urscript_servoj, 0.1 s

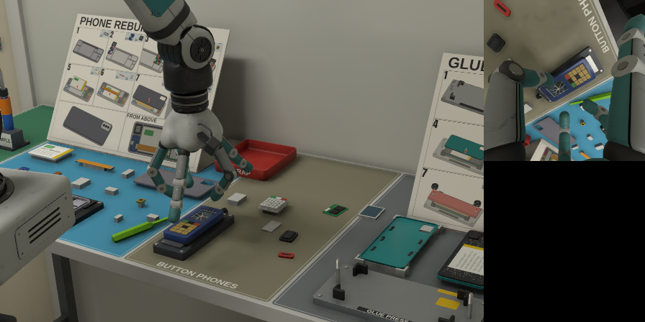R joints 28 15 131 0 34 -107, 405 -182 86, 0 0 -100, 19 98 0, 60, tips 0 -38 139, 109 -35 133, 22 31 139, -22 31 139, -109 -35 133. Torso joints 652. Base. Camera -682 -700 644, 86 34 -39, 35 -93 -4
servoj([0.4893, 0.2647, 2.2788, 0.0055, 0.5997, -1.8698])
rq_move(159)
set_thumb([0.000, -0.038, 0.139])
set_index([0.109, -0.035, 0.133])
set_middle([0.022, 0.031, 0.139])
set_ring([-0.022, 0.031, 0.139])
set_little([-0.109, -0.035, 0.133])
set_torso([0.652])
set_base([0.000, 0.000, 0.0000])

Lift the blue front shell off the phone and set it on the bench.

servoj([0.4739, 0.3136, 2.2929, 0.0054, 0.5359, -1.8498])
rq_move(158)
set_index([0.113, -0.036, 0.129])
set_little([-0.113, -0.036, 0.129])
